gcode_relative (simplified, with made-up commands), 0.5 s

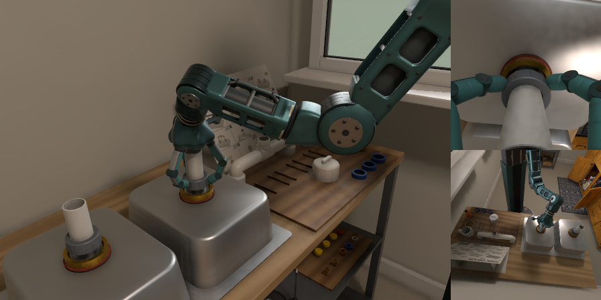R 529 -161 155, 0 0 -100, -42 91 0, 52, tips 0 -34 144, 31 18 146, -29 17 140. Base. Camera 431 532 553, 3 -90 -43, -100 -2 -4

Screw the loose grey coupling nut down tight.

G91 G1 X0.0 Y0.0 Z0.0 A0.0 B0.0 C0.0 S56.9
M100 (thumb) 0.0 -11.8 8.0
M100 (index) 14.0 8.9 9.1
M100 (middle) -13.8 10.0 10.3
